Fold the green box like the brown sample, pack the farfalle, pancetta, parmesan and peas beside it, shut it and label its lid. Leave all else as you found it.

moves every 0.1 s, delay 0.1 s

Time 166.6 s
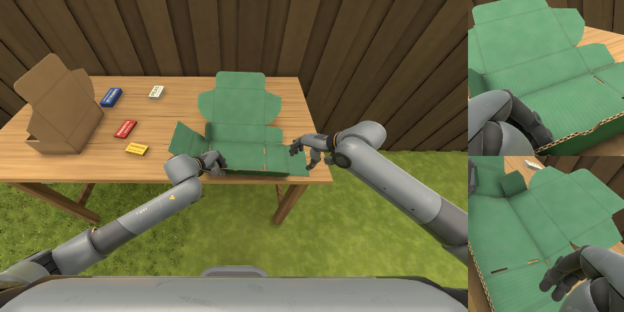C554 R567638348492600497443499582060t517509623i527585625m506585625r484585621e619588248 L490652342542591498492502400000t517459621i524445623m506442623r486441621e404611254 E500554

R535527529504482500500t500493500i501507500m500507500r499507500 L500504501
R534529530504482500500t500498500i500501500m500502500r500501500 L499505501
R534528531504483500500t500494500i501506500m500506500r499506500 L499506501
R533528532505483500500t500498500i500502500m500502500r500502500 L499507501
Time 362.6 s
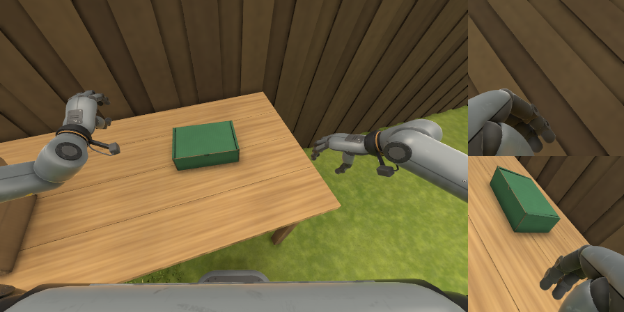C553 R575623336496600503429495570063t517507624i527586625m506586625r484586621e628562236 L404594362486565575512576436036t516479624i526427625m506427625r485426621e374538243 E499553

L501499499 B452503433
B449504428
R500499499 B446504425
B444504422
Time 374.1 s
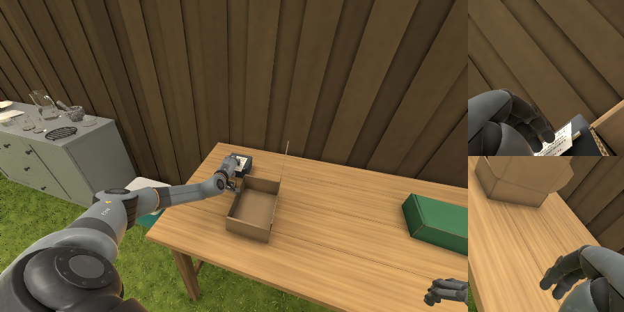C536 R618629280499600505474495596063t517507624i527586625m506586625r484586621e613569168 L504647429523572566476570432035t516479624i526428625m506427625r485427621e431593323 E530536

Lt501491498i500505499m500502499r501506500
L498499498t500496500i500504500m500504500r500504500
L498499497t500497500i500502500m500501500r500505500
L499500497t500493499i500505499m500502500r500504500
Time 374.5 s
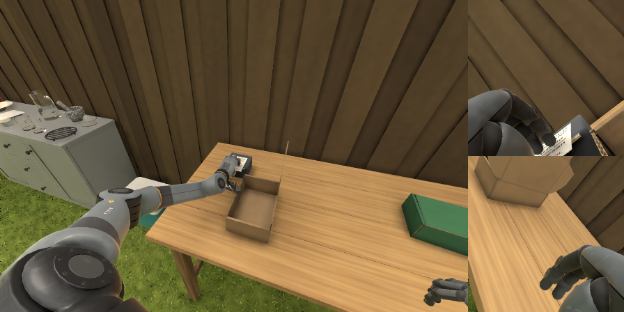C536 R618629280499600505474495596063t517507624i527586625m506586625r484586621e613569168 L504647429523572566476570432025t517473623i525432625m506431624r486433621e431593323 E530536

L500499497t500498500i500504500m500504500r500504500
L499499497t500497500i500504500r500505500
Lt500499501i500503501m500504501r500505500
L499500498t500498500i500504500m500505500r500505500
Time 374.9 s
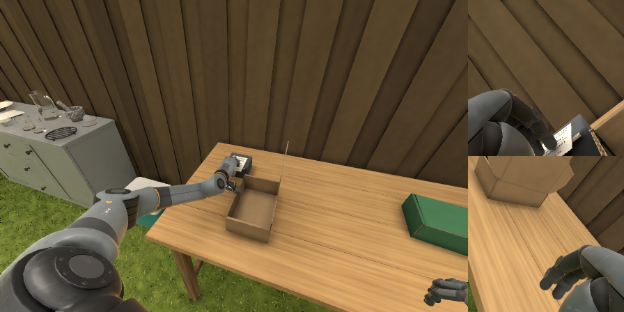C536 R618629280499600505474495596063t517507624i527586625m506586625r484586621e613569168 L503647428523572566476570432016t517468623i525437625m506435625r486439621e430593322 E530536

L499500497t500497500i500505500m500505500r500505500
Lt500496500i499506500m500506500r500505500
Li500505500m500505500r500505500
Lt500496500i500500499m500500499r500505500
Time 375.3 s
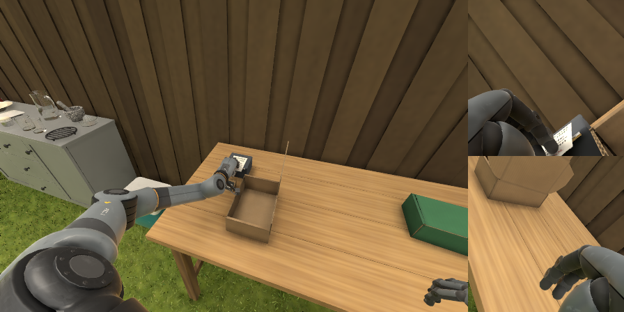C536 R618629280499600505474495596063t517507624i527586625m506586625r484586621e613569168 L503646427523572566476570432010t517467624i524442625m506440626r487445621e429593322 E530536

Lt500495499i500504499m500503499
Lt501493498i500505499m500503499r500502499
Li500505499r500503499
hold
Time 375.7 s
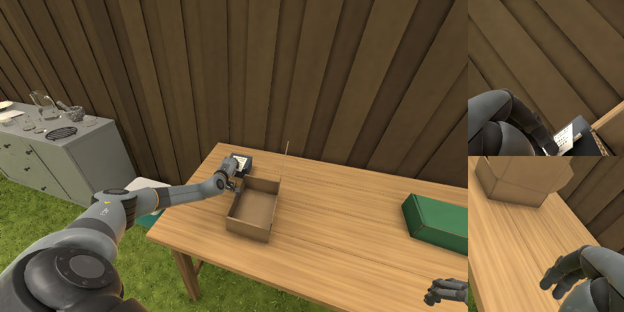C536 R618629280499600505474495596063t517507624i527586625m506586625r484586621e613569168 L503646427523571566476570433007t517466624i524444625m506441625r487446621e429593322 E530536

Lr500502499
Lr500502499
hold
L500501500t500494498
L500494500t500493498i500504499m500502499
L499486498501500500500t501491497i500506498m500503498
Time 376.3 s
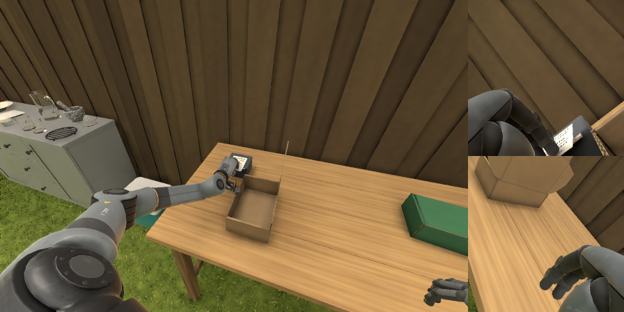C536 R618629280499600505474495596063t517507624i527586625m506586625r484586621e613569168 L503646427523572566476570432005t517464623i524444625m506442625r487446621e429593322 E530536

L498478493503500499500i499507498r500502499
L496473487504500498500t501494498i499507497m500502499
L494465483504500498500t501494498m500502500e476482495
L493461482504501499500t501493498i500505498
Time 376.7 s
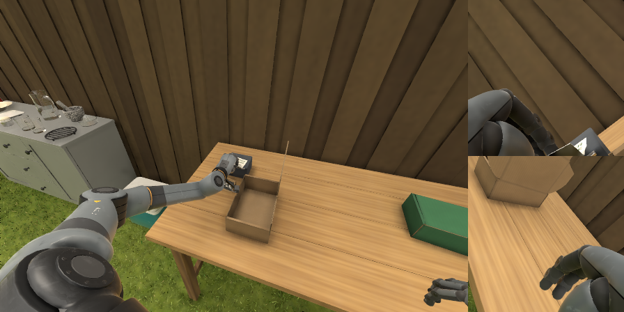C536 R618629280499600505474495596063t517507624i527586625m506586625r484586621e613569168 L501633422524568569478574436000t517460622i524448623m506444623r487448620e421588320 E530536

L492462479504501499500i500506498m500503499
L492464475503501499500t501492497
L490469470502503499500t501491497i499508497m500504498
L488474466501504499500t501489496r500501500e473465487
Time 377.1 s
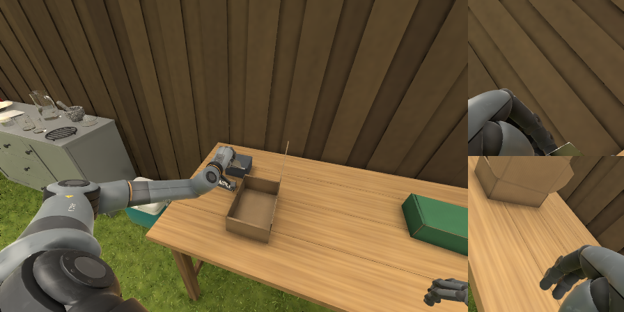C536 R618629280499600505474495596063t517507624i527586625m506586625r484586621e612569168 L498619413526565572477576439000t517459622i524447624m506444624r487448620e409577315 E530536

L486476462500505500500i499509496m500505498e474459485
L485477460500505500500t502488495
L486477459500505500500r500501500
L486476459500505500500
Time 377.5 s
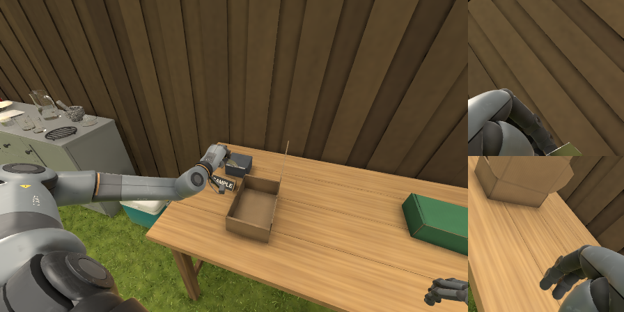C536 R618629280499600505474495596063t517507624i527586625m506586625r484586621e613568168 L492607394532564570473577442000t517459622i524448624m506445623r487449620e399558308 E530536

L486477459500505500500t502488496
L486477459500505500500m500505498r500501500
L486476460500505499500
L486478462500504499500
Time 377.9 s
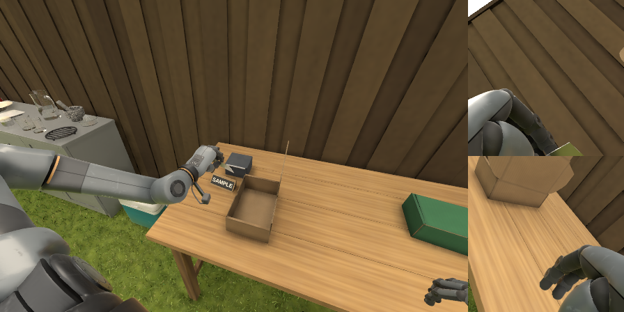C536 R618629280499600505474495596063t517507624i527586625m506586625r484586621e613568168 L487599378536564568469577444000t517459622i524448624m506445624r487450620e400530299 E530536

L491487477500503500500
L496496493
hold
Li499510496m500506497r500501499
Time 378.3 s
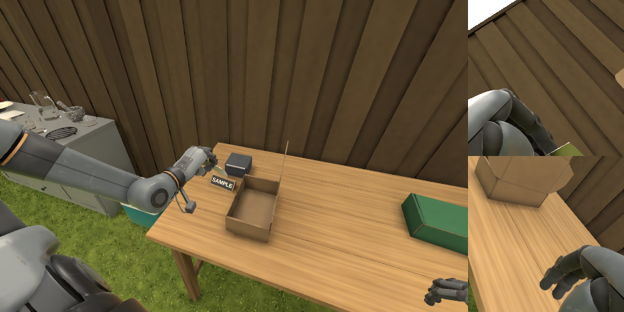C536 R618629280499600505474495596063t517507624i527586625m506586625r484586621e612568168 L484594370539564566467577445000t517459622i524448624m506445624r487450620e404519296 E530536

hold
L501499499
B498500498
B491500494
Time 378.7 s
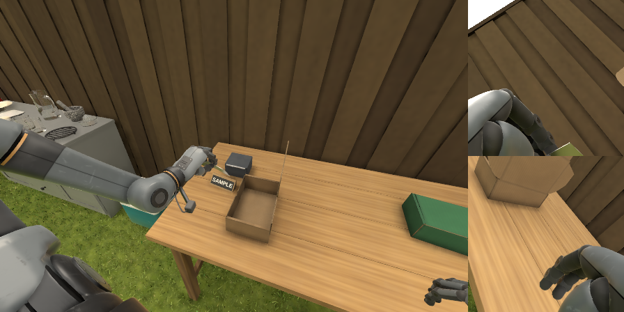C536 R617629280499600505474495596063t517507624i527586625m506586625r484586621e612568168 L484594370539564566467577445000t517459622i524448624m506446623r487451619e404520295 E530536

B480500487
L498498498 B470501480
B460501474
R499498496 L499497496 B452501470
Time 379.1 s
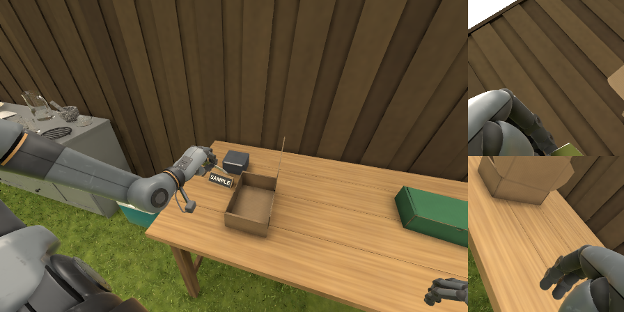C536 R617629280499600505474495596063t517507624i527586625m506586625r484586621e612568167 L484594370539564566467577445000t517459622i524448624m506446623r487451619e404519295 E530536

L500499498 B445502466
R499499499 B440502460
Lm500507496 B435502457
B433503457
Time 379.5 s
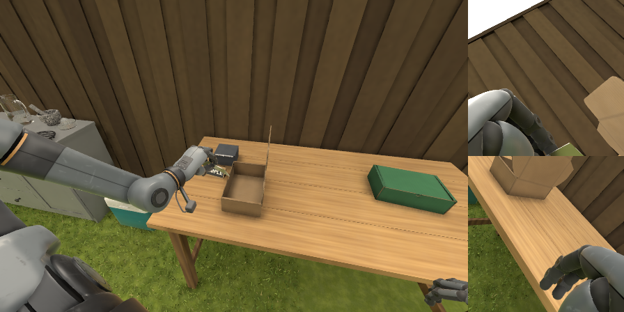C536 R617629280499600505474495596063t517507624i527586625m506586625r484586621e612568167 L484594370539564566467577445000t517459622i524448624m506446623r487451619e404520295 E530536

B432503455
B433503456
B435502459
B439502461
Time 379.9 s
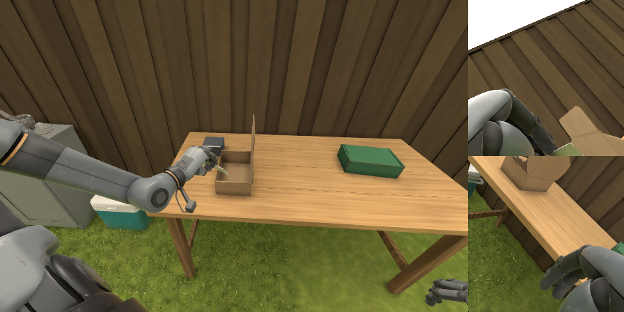C536 R618629280499600505474494596063t517507624i527586625m506586625r484586621e612568168 L484594370539564566467577445000t517459622i524448624m506446623r487451619e404520296 E530536

B445502464
B451502467
B460501474
B469501481
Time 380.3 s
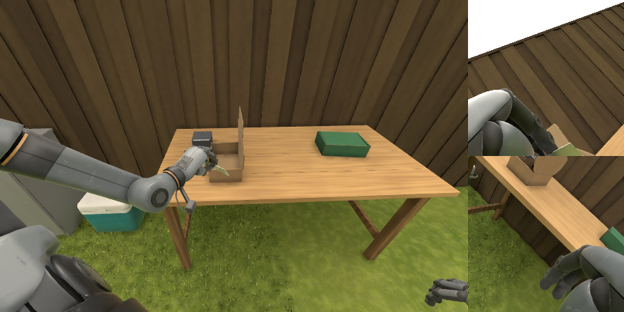C536 R618629280499600506474494596063t517507624i527586625m506586625r484586621e613569168 L484594370539564566467577445000t517459622i524448624m506446623r487451619e404520296 E530536

L500502503499500500500 B479501487
R500501503 L500502503 B489500493
B500500496
L501501502 B510500490
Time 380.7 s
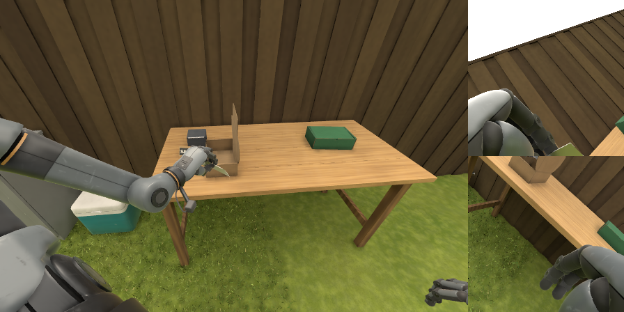C536 R618629280499600506474494596063t517507624i527586625m506586625r484586621e613569168 L484594370539564566467577445000t517459622i524448624m506446623r487451619e405519296 E530536

B520500478
R502502502 B529499464
L503501502 B537499454
B545498447
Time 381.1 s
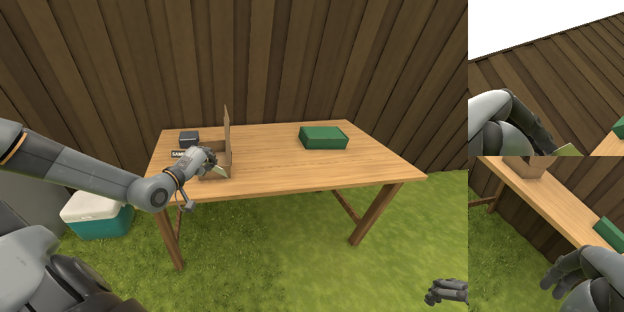C536 R618629280499600505474495596063t517507624i527586625m506586625r484586621e613569168 L484594370539564566468577445000t517459622i524448624m506446623r487451619e407519299 E530536

R502501500 L503500501 B552497441
B558496434
B562496430
B566495428
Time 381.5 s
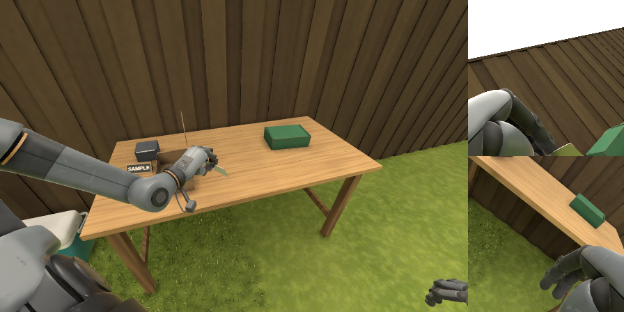C536 R618629280499600505474495596063t517507624i527586625m506586625r484586621e613568167 L484594370539564566467576444000t517459622i524448624m506446623r487451619e405519295 E530536

L502500500 B569495425
B570494425
Lt502489496m500507496 B569495427
R501500499 B567495429
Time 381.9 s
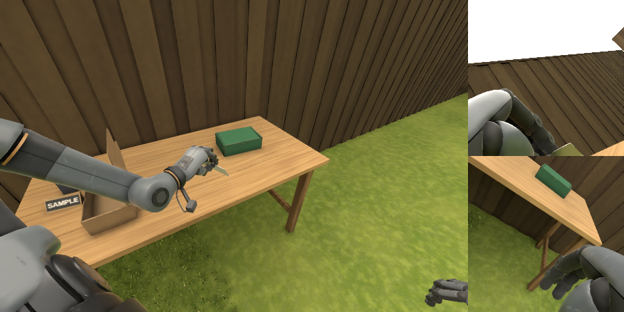C536 R618629279499600505474495596063t517507624i527586625m506586625r484586621e613568167 L484594370539565566467576444000t517459622i524448624m506446623r487451619e408520301 E530536

B564495433
B560495436
B555496443
B548497452
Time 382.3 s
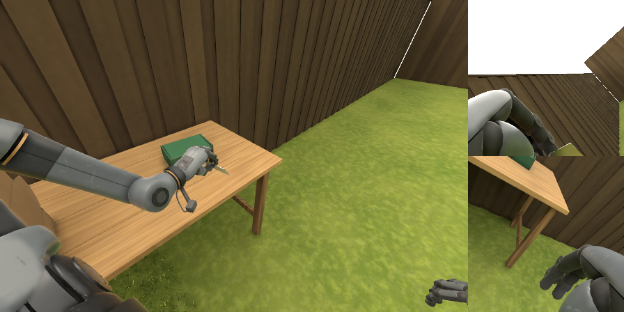C536 R618629279499600505474495596063t517507624i527586625m506586625r484586621e612568167 L484595370539565566467576444000t517459622i524448624m506446623r487451619e404520295 E530536

R499499499 L498499498 B540497460
B531498468
B523498478
B514499489
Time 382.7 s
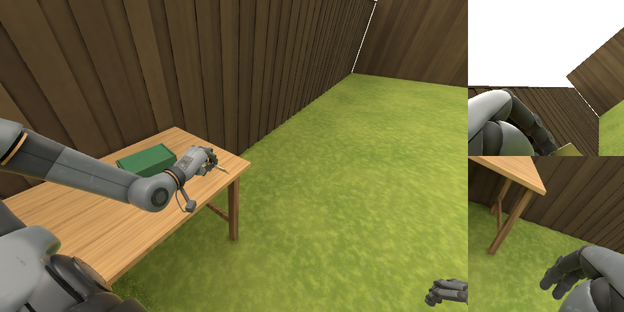C536 R617629279498600505474495596063t517507624i527586625m506586625r484586621e612568167 L484595370539565566467576444000t517459622i524448624m506446623r487451619e403519295 E530536

R498499500 L497499498
B503499505
B508499511
B514499520
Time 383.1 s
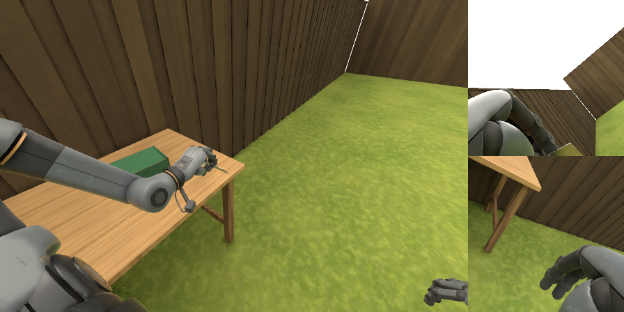C536 R618629280499600505474495596063t517507624i527586625m506586625r484586621e614569169 L484594370539564566467577444000t517459622i524448624m506446623r487451619e405519296 E530536

B520499530
L501502504 B526500541
R499500502 B531501551
B535501560
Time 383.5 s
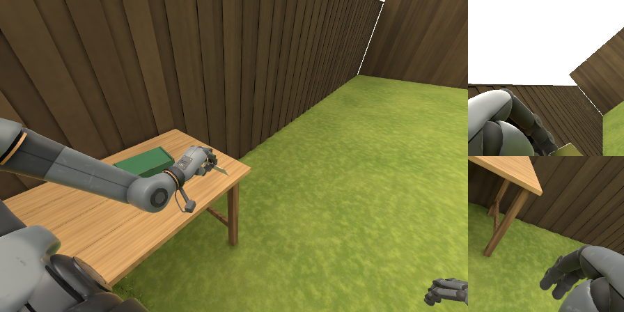C536 R617629280499600505474494596063t517507624i527586625m506586625r484586621e612569168 L483594370539564566467576444000t517459622i524448624m506446623r487451619e404519295 E530536

L498500500 B539502565
R500500502 B544503571
B548504577
B551504579
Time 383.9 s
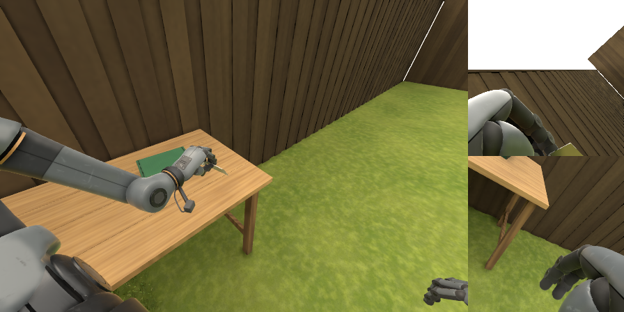C536 R617629281499600505474494596063t517507624i527586625m506586625r484586621e613569169 L483594370539564566467576445000t517459622i524448624m506446623r487451619e404519296 E530536

B553505581
B556506584
B558506586
L499501501500499500500 B559506585
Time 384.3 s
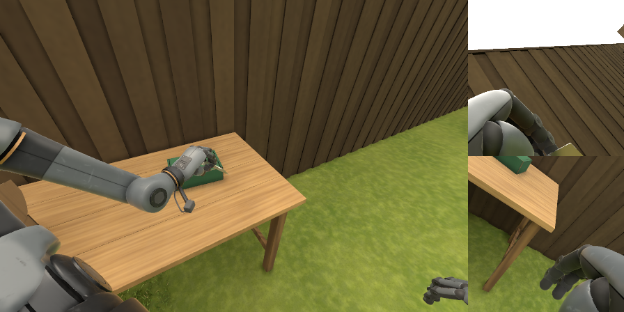C536 R617629281499600505474494596063t517507624i527586625m506586625r484586621e613569169 L483594370539564566467576444000t517459622i524448624m506446623r487451619e404519295 E530536

B559506585
B560507585
B559507582
B558506579
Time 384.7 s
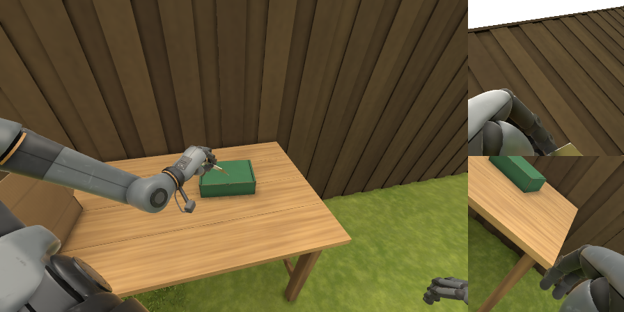C536 R617629281498600505474495596063t517507624i527586625m506586625r484586621e612569168 L483594370538565566468576444000t517459622i524448624m506446623r487451619e404519295 E530536

B557506574
B555505573
B552505570
B549505566
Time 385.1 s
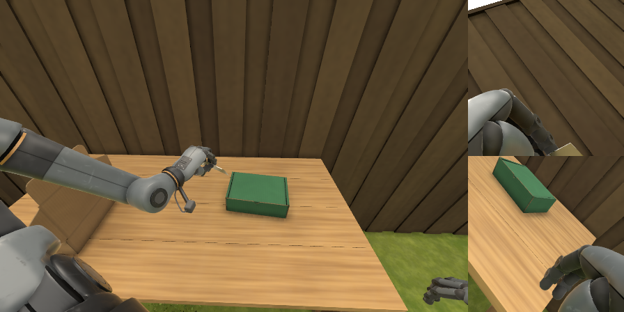C536 R617629280498600505474495596063t517507624i527586625m506586625r484586621e612569168 L483594370538565566468576444000t517459622i524448624m506446623r487451619e404519295 E530536

B546504562
B542504555
L500499499 B538503549
R500500498 B533503542
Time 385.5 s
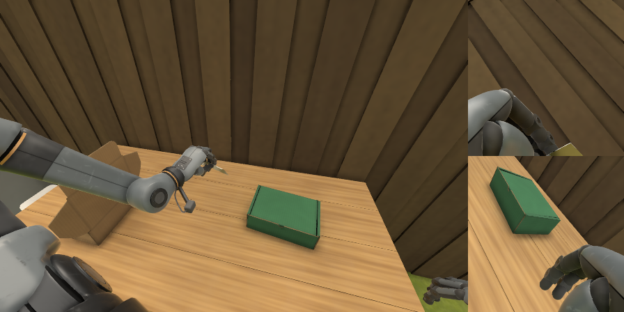C536 R617629280499600505474495596063t517507624i527586625m506586625r484586621e615569172 L483595370538565566468576444000t517459622i524448624m506446623r487451619e404519295 E530536

B528502534
B523502526
L500499499 B518502518
R500499498 B513501512
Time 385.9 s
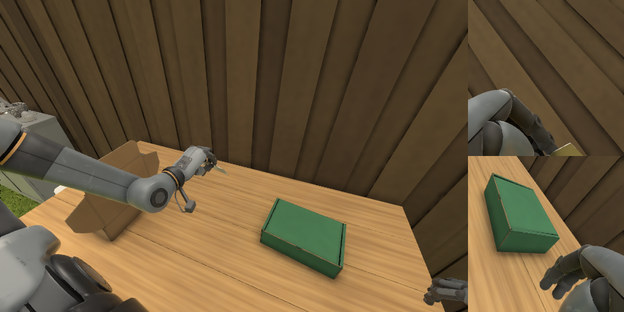C536 R617629280499600505474495596063t517507624i527586625m506586625r484586621e613569169 L483594369538565566468576444000t517459622i524448624m506446623r487451619e404519295 E530536

L501499499500501500500 B507501506
hold
hold
hold
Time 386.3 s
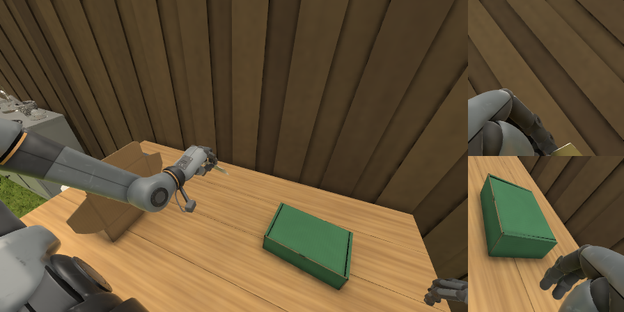C536 R617629280499600505474495596063t517507624i527586625m506586625r484586621e613569168 L484594370539565566467576444000t517459622i524448624m506446623r487451619e404519295 E530536

hold
L500501501
hold
hold
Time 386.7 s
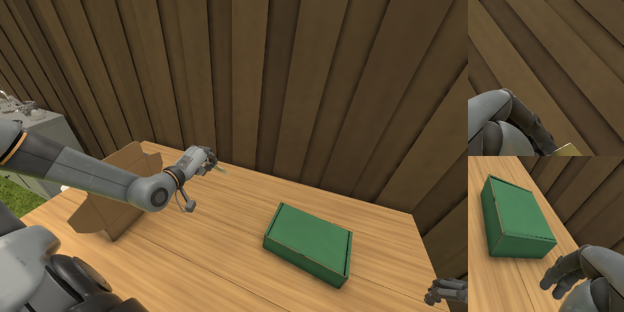C536 R617629280499600505474495596063t517507624i527586625m506586625r484586621e613569168 L484594370539565566467576444000t517459622i524448624m506446623r487451619e404519295 E530536

hold
hold
hold
R496500511498497499500 L520506491501500499500 B500500500
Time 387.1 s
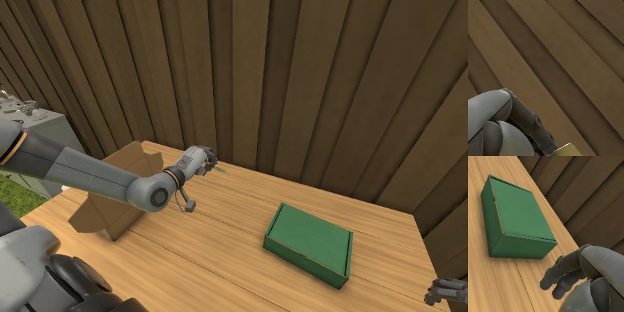C536 R618629280499600505474495596063t517507624i527586625m506586625r484586621e613569168 L484594370539565566467576444000t517459622i524448624m506446623r487451619e404519295 E530536

R491500521497494498500 L540511482502500499500
R490500526496493498500 L548514479502500499500
R489501525496493498500 L548514480503501498500
R489500524496493498500 L548513478503501498500
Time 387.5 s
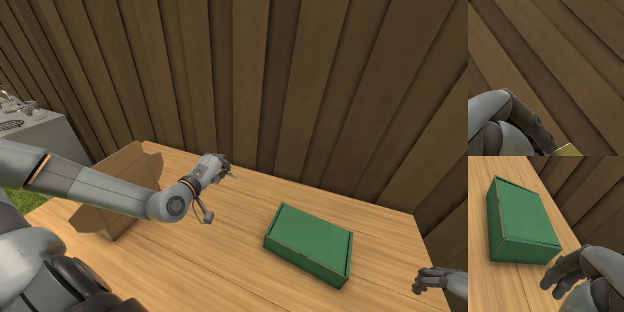C536 R614629289501600499465501594063t517507624i527586625m506586625r484586621e618573179 L502599361540562568469579447000t517459622i524448624m506447623r487451619e397549304 E530536

R489500524496493498500 L548513477503501498500e514589515
R490500524497493498500 L548514477503501499500e526579513
R490501525497493498500 L548515478503501499500e534570510
R489501525496493498500 L547517478502501498500e539560508
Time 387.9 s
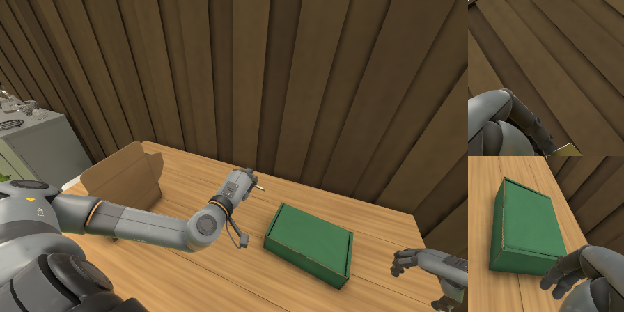C536 R609630300505600494455507589063t517507624i527586625m506586625r484586621e620580193 L522605353541558570470582451000t517459622i524448624m506447623r487451619e406584309 E530536

R489500525496493498500 L546517478502501498500e543551506
R489499525497493498500 L545518478502501499500e544544502
R489499524497493498500 L545519478503501499500e546538499
R489500524496493498500 L545520478503501498500e546533497
